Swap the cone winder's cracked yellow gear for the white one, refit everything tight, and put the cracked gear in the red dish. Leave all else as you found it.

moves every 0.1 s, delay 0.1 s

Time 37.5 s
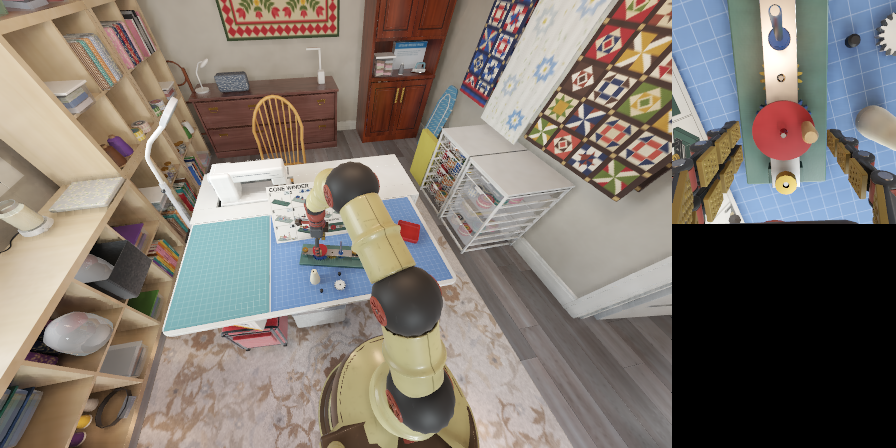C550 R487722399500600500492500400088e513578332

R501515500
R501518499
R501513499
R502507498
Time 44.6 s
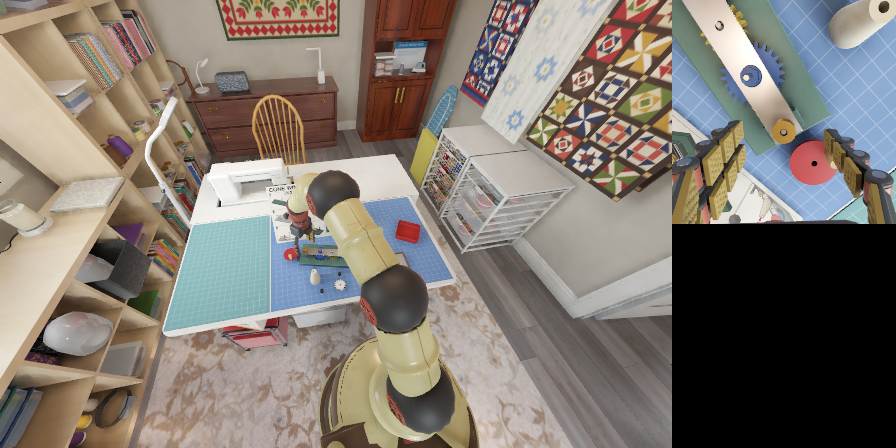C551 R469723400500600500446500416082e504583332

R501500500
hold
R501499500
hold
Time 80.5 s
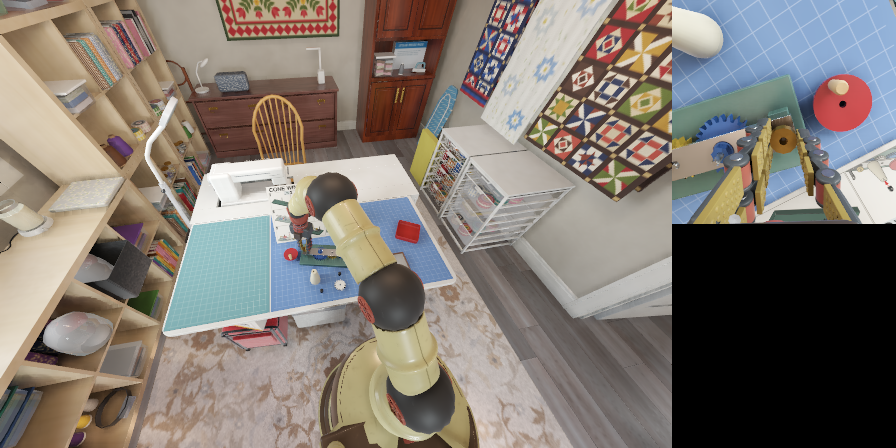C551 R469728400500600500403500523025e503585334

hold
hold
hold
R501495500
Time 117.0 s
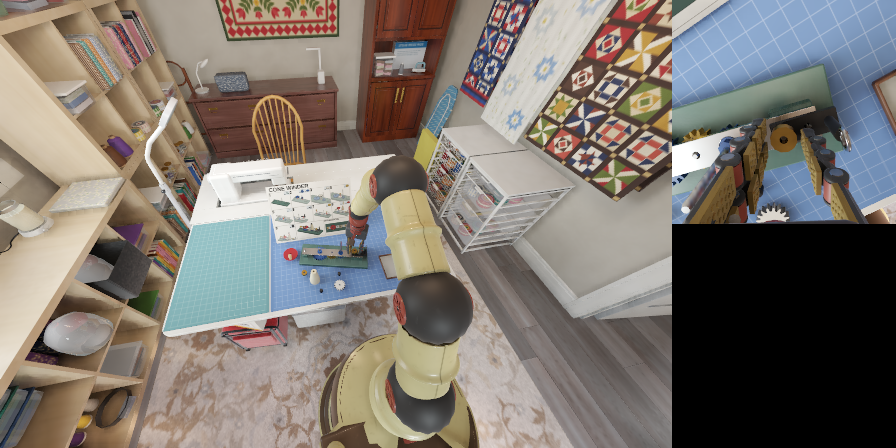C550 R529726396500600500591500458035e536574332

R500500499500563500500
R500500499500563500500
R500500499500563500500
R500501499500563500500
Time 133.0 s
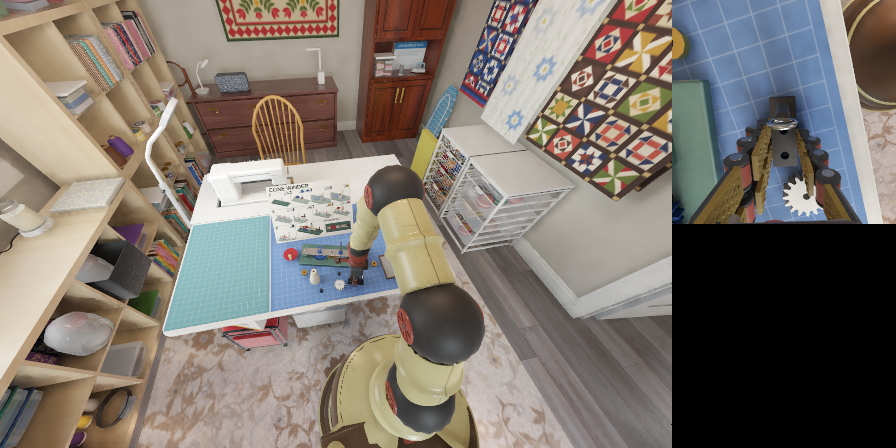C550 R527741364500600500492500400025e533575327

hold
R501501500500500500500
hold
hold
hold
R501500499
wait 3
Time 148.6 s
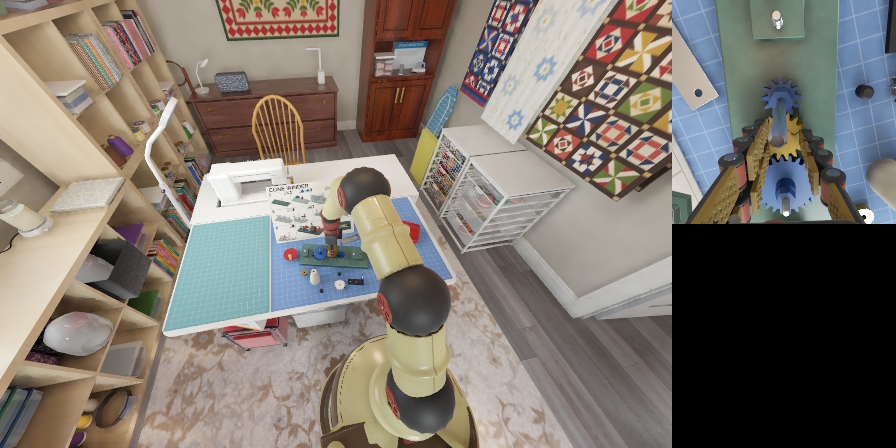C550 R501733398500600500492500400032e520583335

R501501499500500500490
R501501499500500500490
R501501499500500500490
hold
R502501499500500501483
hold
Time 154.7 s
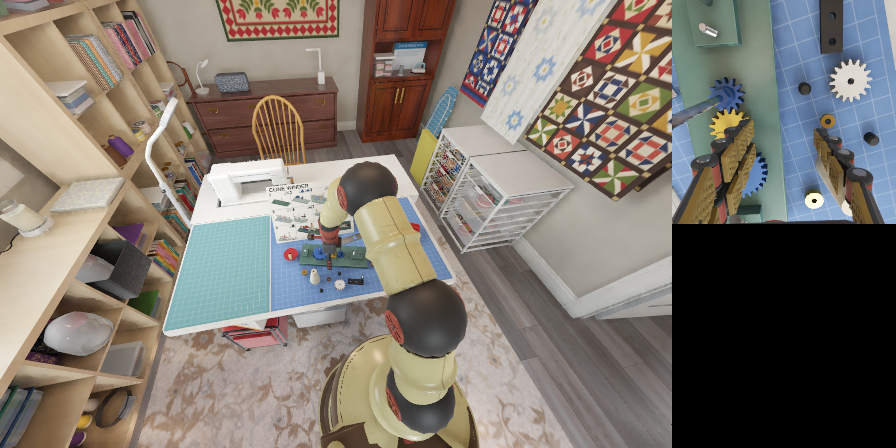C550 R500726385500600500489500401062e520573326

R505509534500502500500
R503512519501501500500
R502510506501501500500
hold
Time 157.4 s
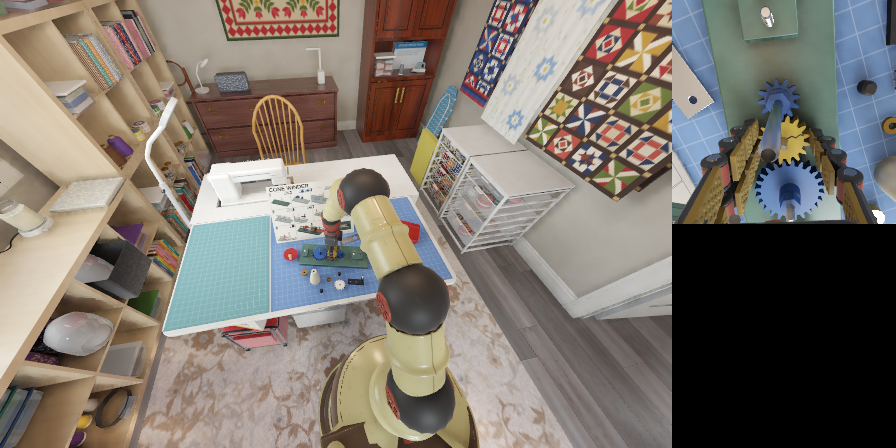C551 R502736398500600500485500401051e520584336

hold
R501497500
R501493500
R501486500
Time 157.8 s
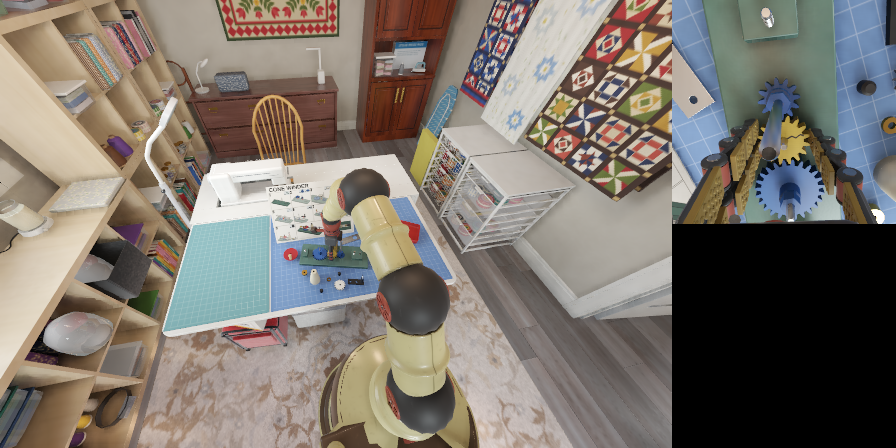C551 R502735398500600500485500401051e520584336

R502479499
R501470499
R501461499
R501454500
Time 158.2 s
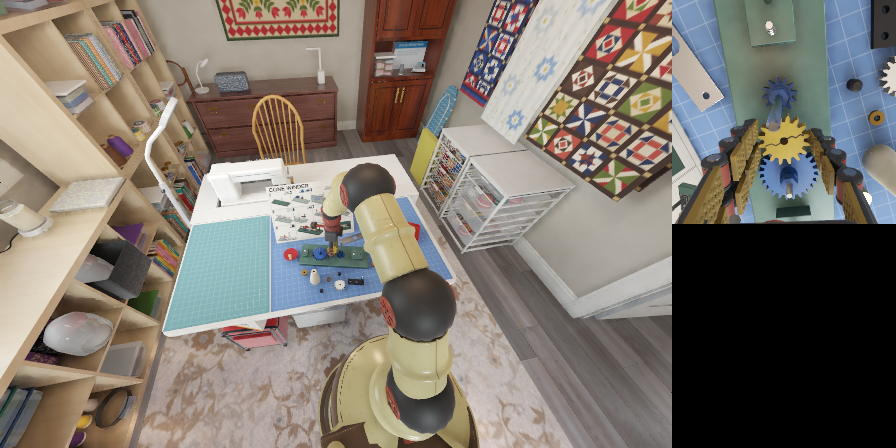C551 R502725398500600501485501401051e521578332

R501450500
R505453501
R512458503499500500500
R525472507
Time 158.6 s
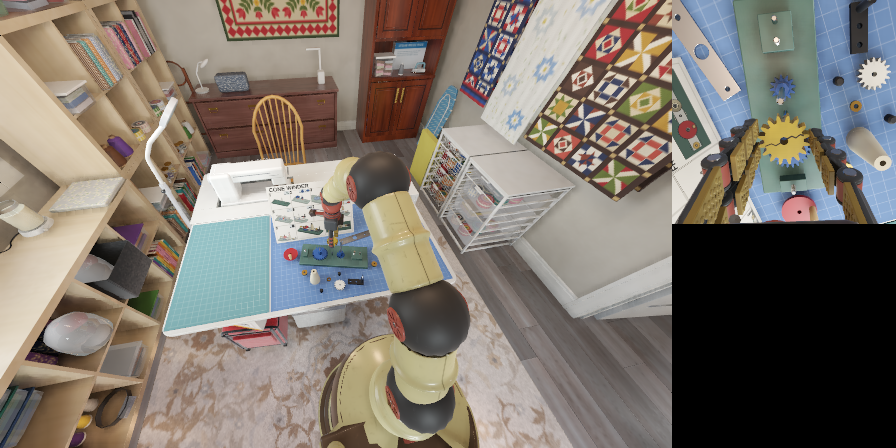C550 R503705398500600501485501401051e524567324

R539490511499499500500
R548507514499498500500
R550518514500498500500
R548525513500498499500
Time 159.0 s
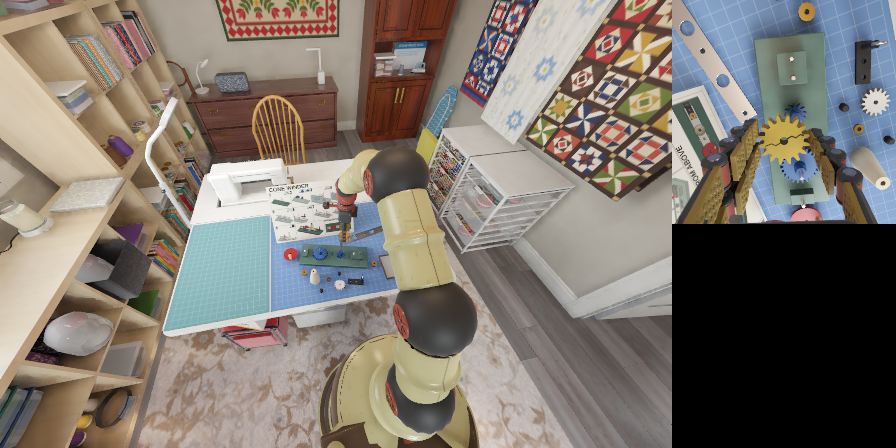C550 R518702403499600499487499401051e531565325

R546529511501498499500
R545531511501498499500
R543534510501498500500
R541537511
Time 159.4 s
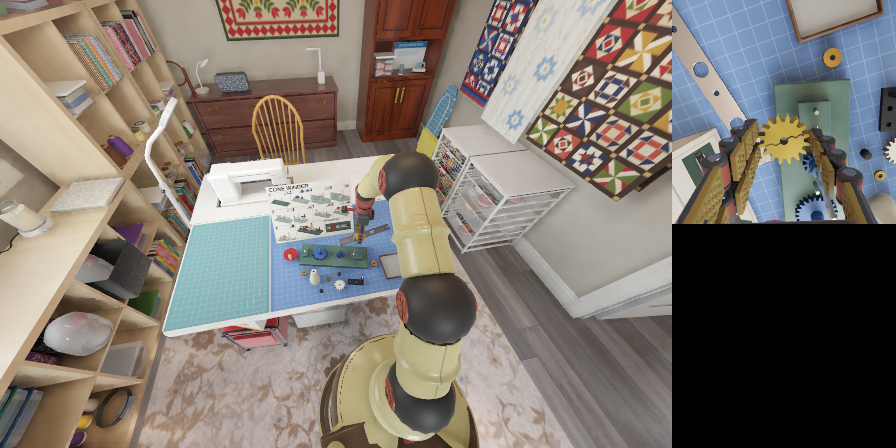C550 R537714408499600499490499401051e540571332

R540539510501498499500
R535539509
R527538506501499499500
R516531504
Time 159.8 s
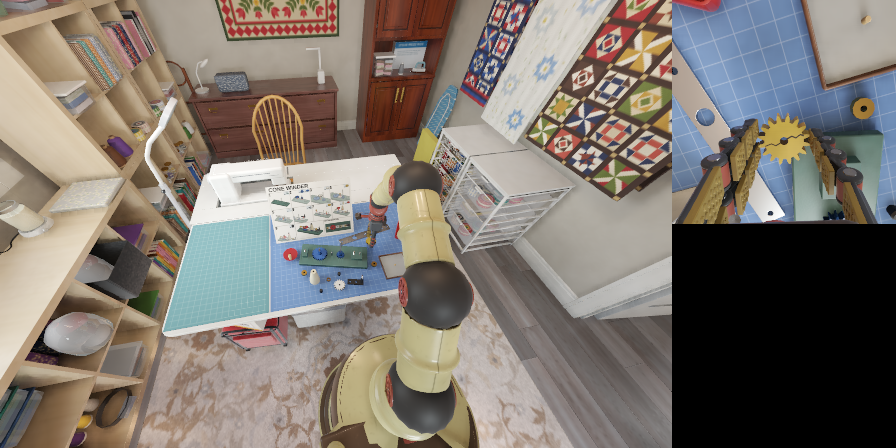C551 R552730411499600499492499400051e548583340

R507521501
R500512499
R498510499
R499509499
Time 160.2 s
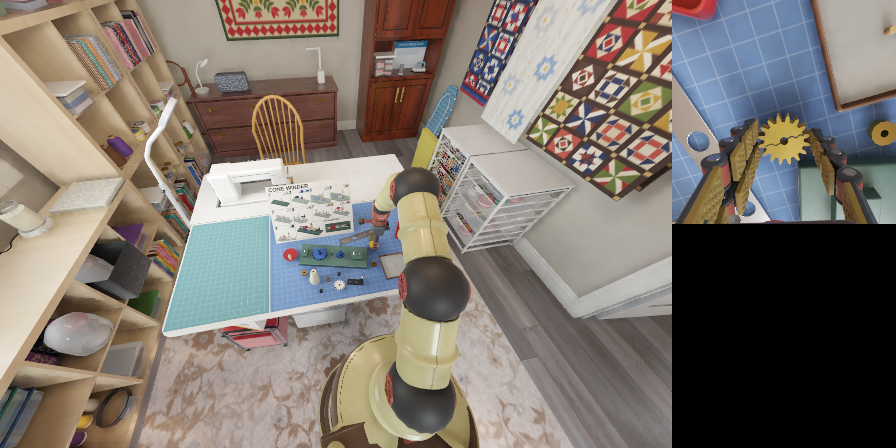C551 R555738412500600500492500400051e550590344

R500508499
R500505499
R499504499
hold
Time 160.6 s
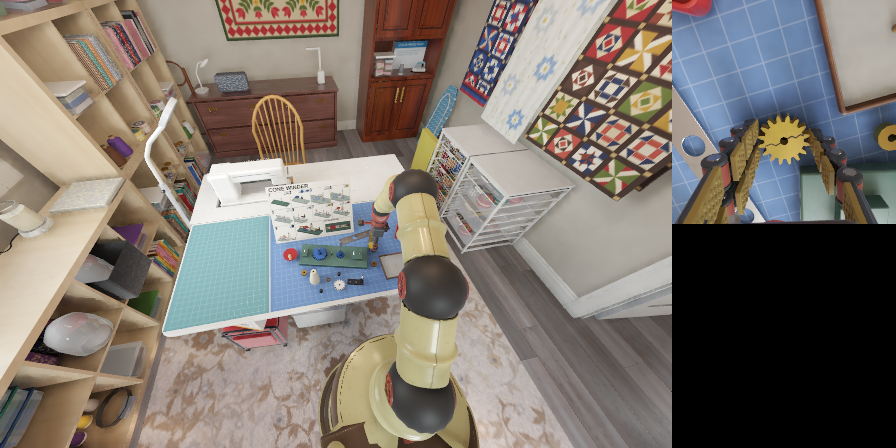C551 R555741412500600500492500400051e550592345

hold
R499502499500499500517
hold
hold
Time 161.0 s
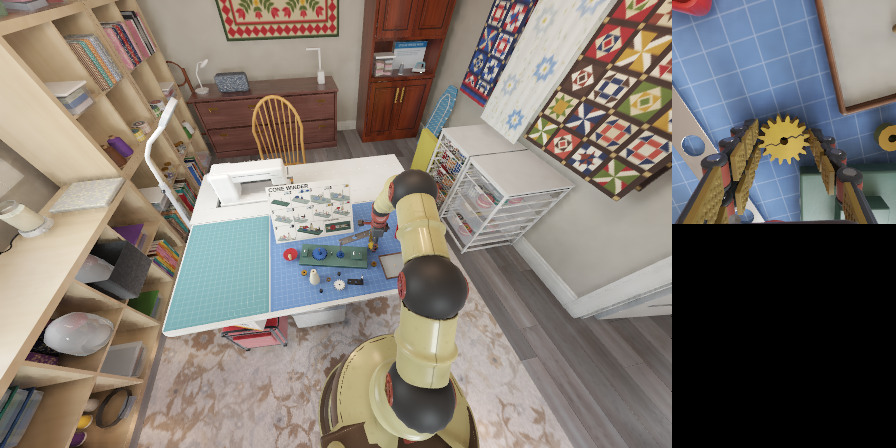C550 R555741413500600500493500400051e550592345

hold
hold
hold
hold
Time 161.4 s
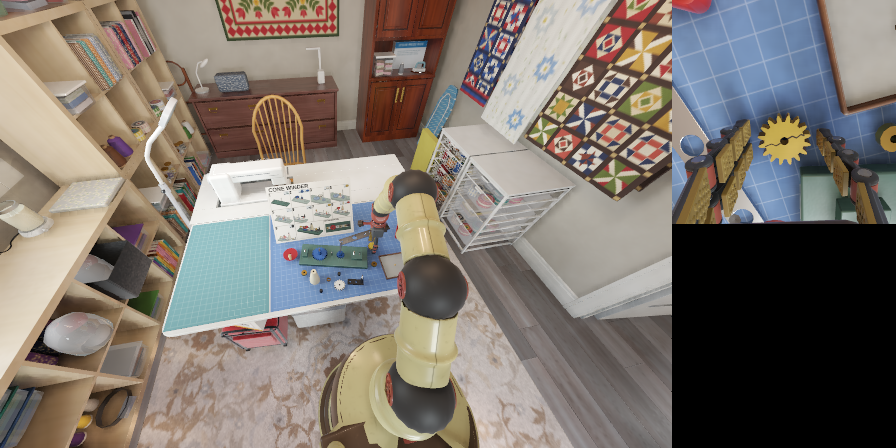C551 R555741412500600500493500400068e550592345

hold
hold
R500500499
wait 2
R499496499
R499490499
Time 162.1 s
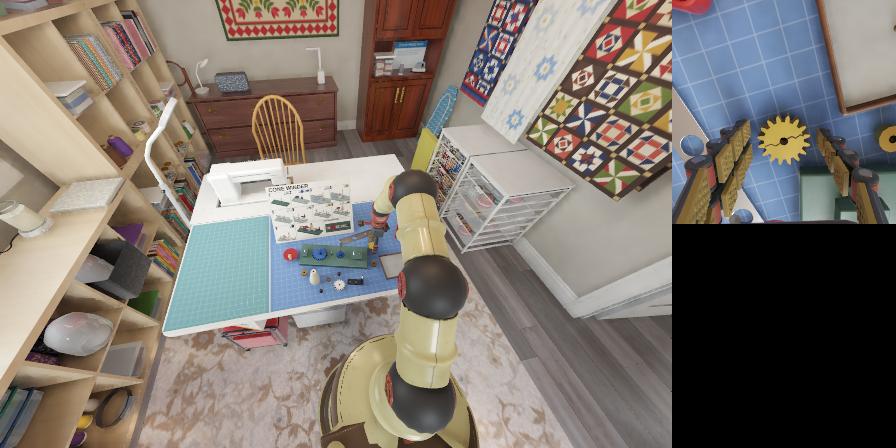C551 R555741412500600500493500400068e550592345

R497481495
R492472488500499500500
R483468479500497500500
R474472468499496500500
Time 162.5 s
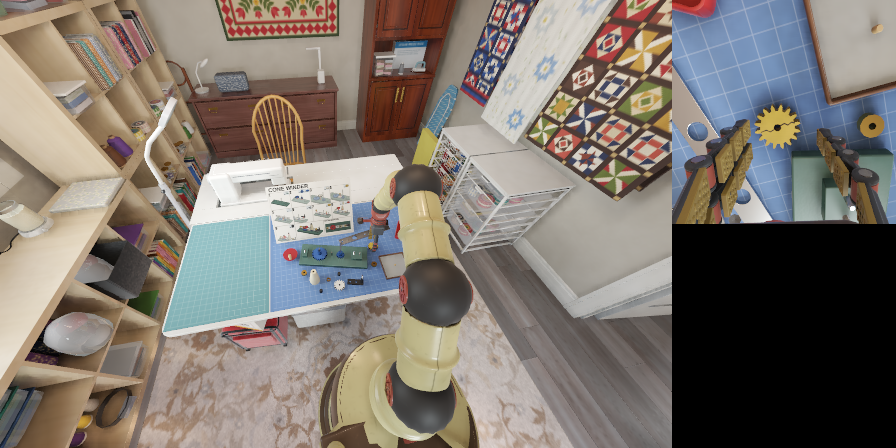C551 R553732409500600501494501400068e549586341

R468481460499495500500
R466487458499495500500
R465492457499495500500
R465496457499494501500
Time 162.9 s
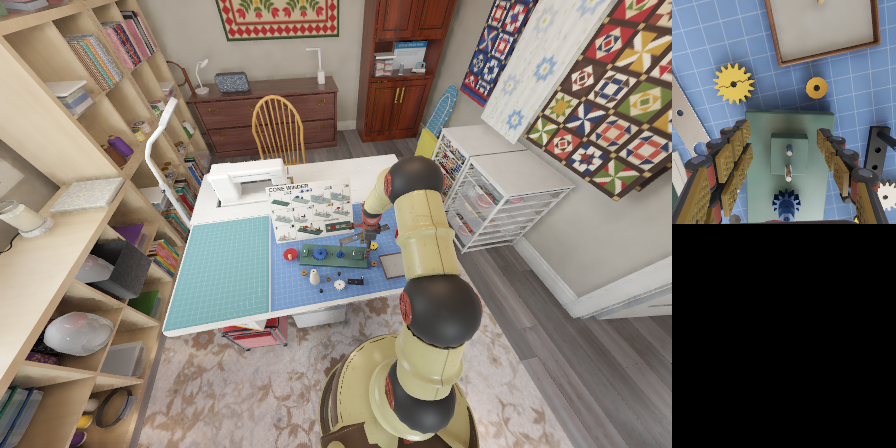C550 R540724395500600500501500400068e543574332

R465499456499494501500
R466502456500494501500
R466506456500494500500
R466509457499495500500
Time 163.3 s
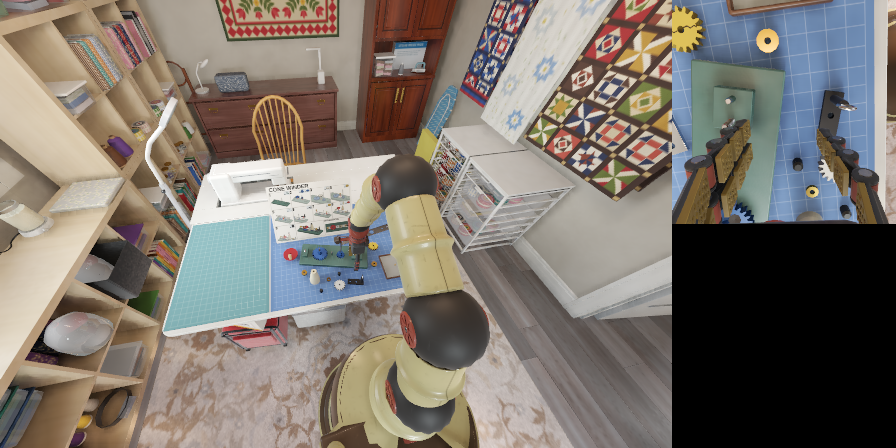C550 R525724377500600501509501400068e535567323

R468514460499495501500
R472519464499495501500
R479522472499496501500
R488521484
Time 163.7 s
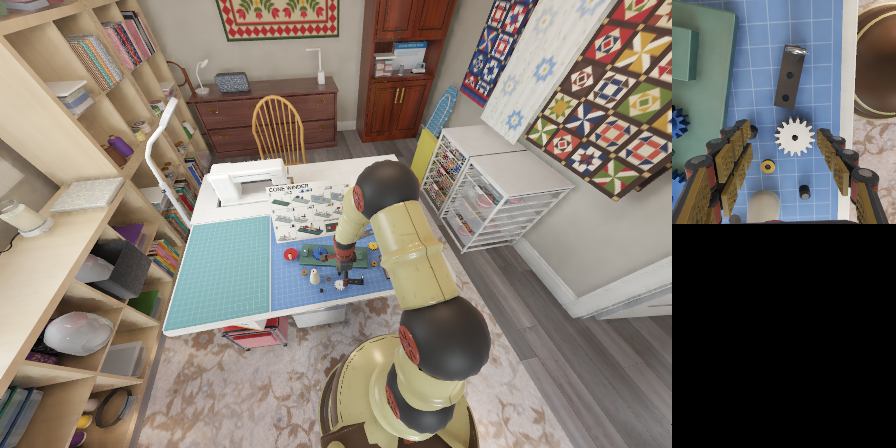C550 R513730362501600500516500401068e527567319

R496515492
R500508497
hold
hold
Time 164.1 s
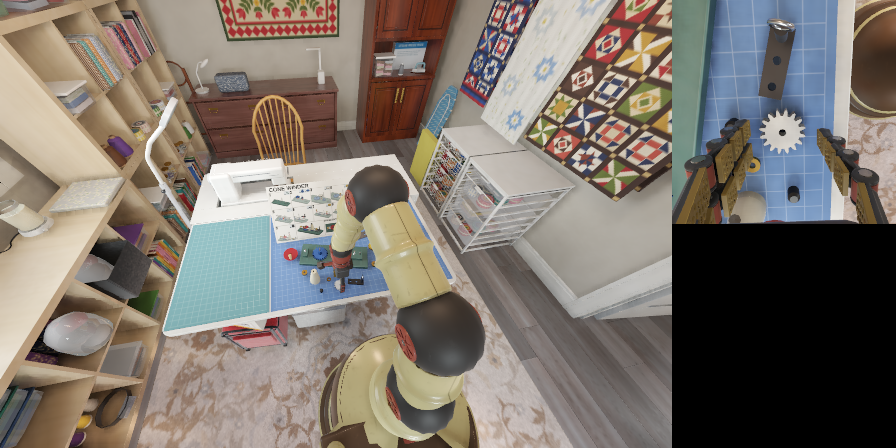C550 R510735359500600500517500401068e523571320

hold
hold
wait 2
R500500500
hold
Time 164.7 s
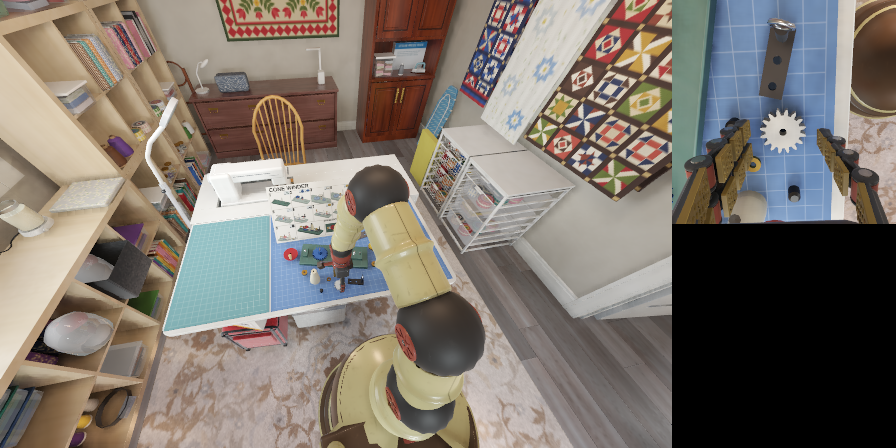C550 R510734359500600500517500401068e523571320

hold
hold
R501500500500493500500
R501499500500486500500
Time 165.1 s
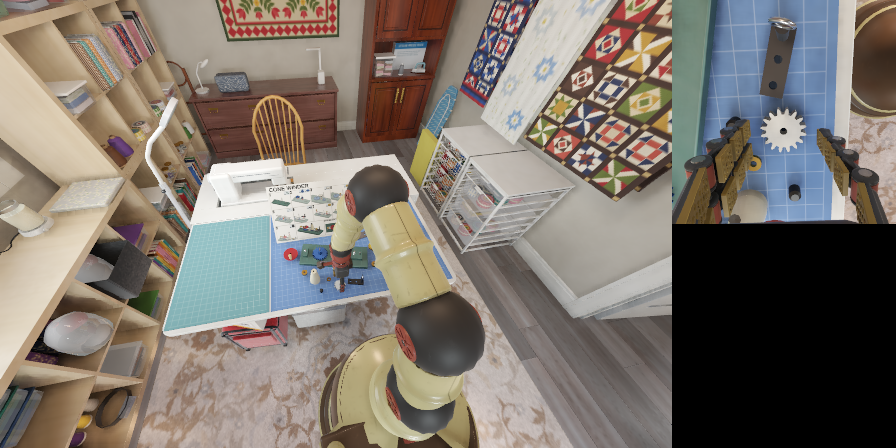C550 R510734360500600500518500402068e523571320

R501498500500474500500
R501498499500464500500
R501499499500455500500
R501500499500450500500
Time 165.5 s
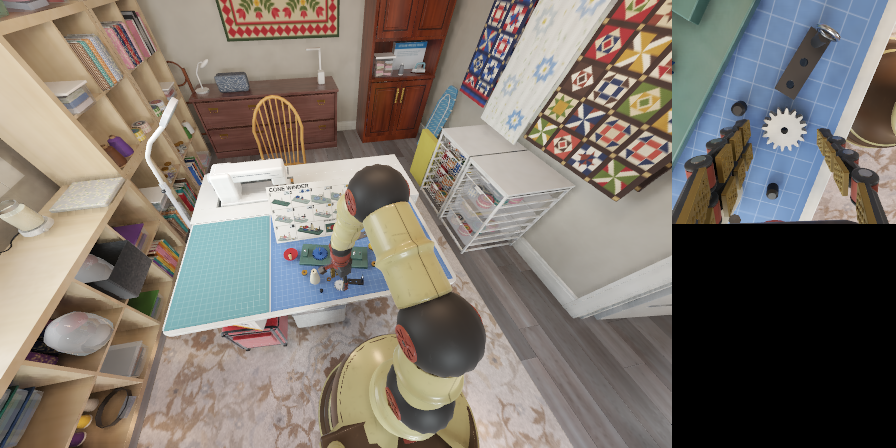C550 R510733360500600500556500417068e523570320

R501500500500448501500
R501500500500448501500
R502500500500447500500
R501501499500447500500
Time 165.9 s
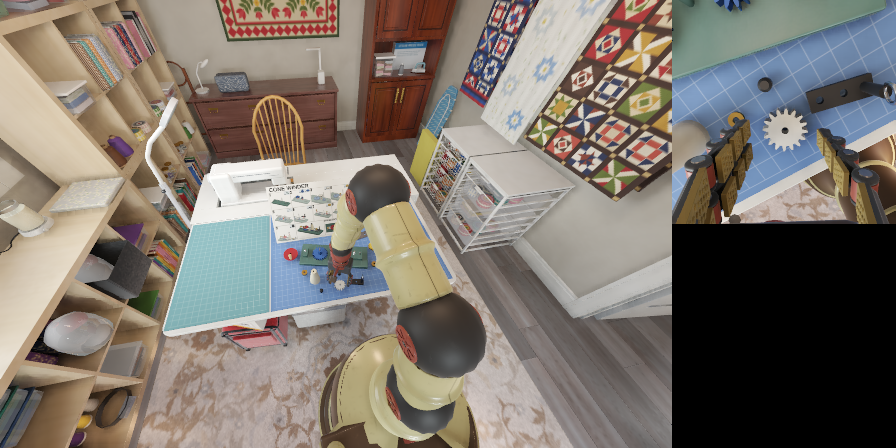C550 R510733360500600500597500476068e524570319

R501501500500447500500
R501501500500448500500
R501502500501451500500
R501502499501456500500
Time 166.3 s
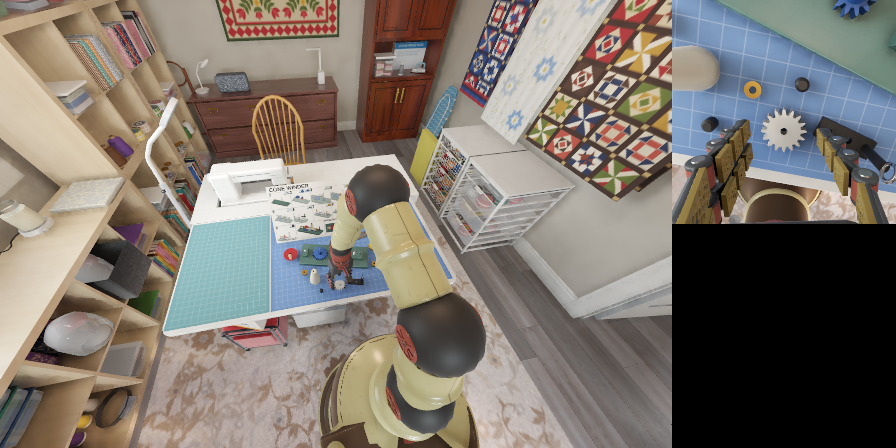C550 R510733360500600500588500548068e523570319

R501503499500467500500
R501502500500477500500
R501502500500488500500
hold
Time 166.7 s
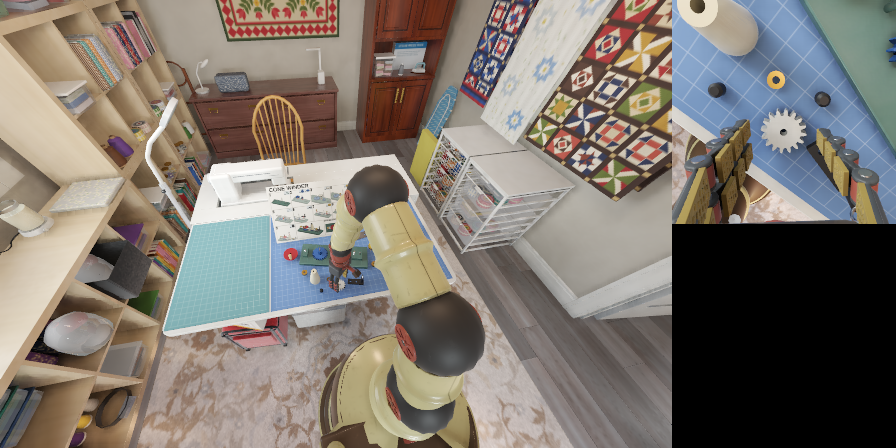C550 R510734360500600500559500581068e523571320

hold
R501508499
R501514499
R501517499
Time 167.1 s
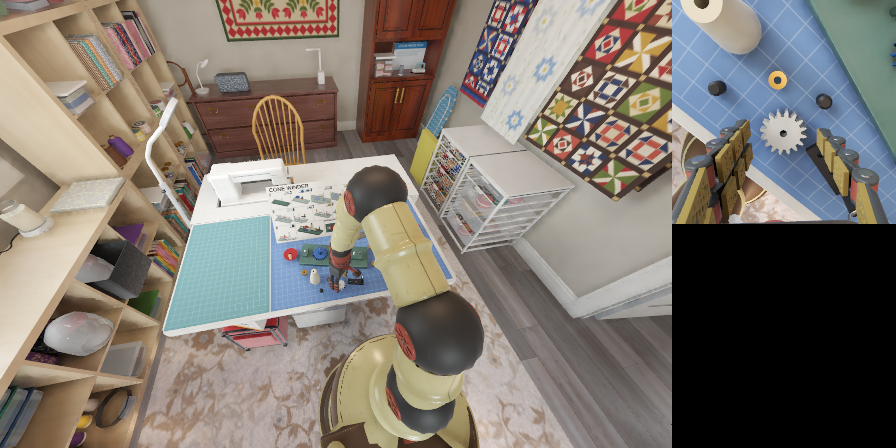C550 R510736360500600500558500581068e523571321

R501513499
hold
hold
R501501499
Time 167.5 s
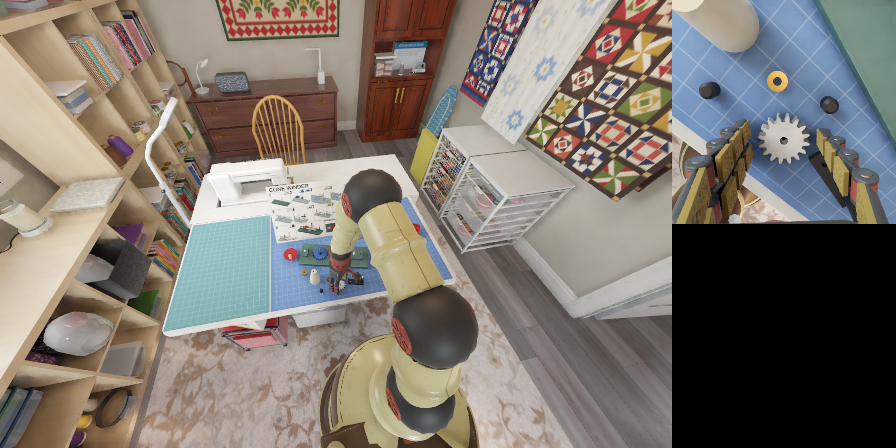C550 R510740360500600500558500581068e522575323

hold
hold
hold
R501500500500500501474
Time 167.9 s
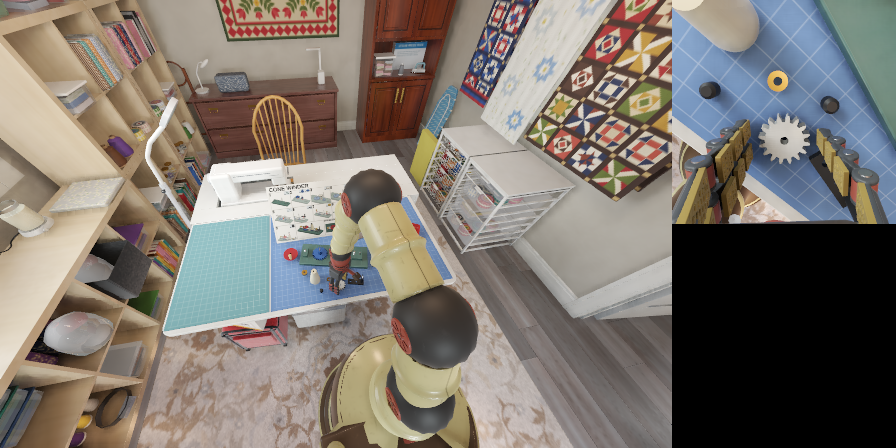C550 R510740360500600500558500581068e522575323

hold
hold
R501501499
hold
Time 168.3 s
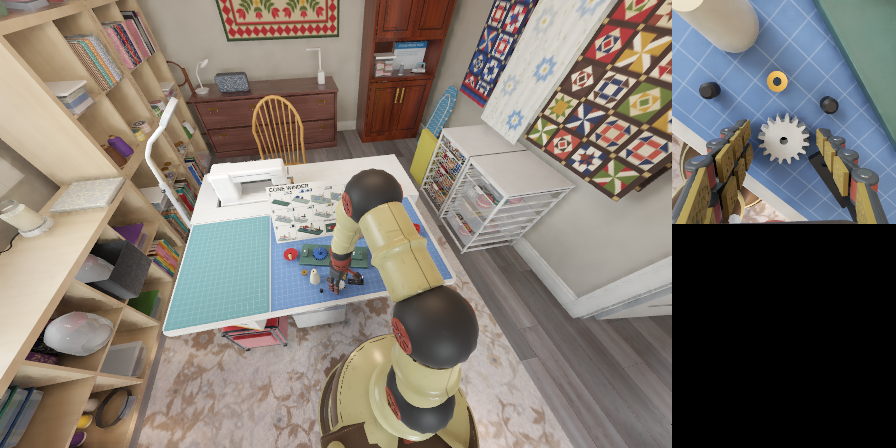C550 R510740360500600500558500581066e522575323

hold
hold
hold
hold
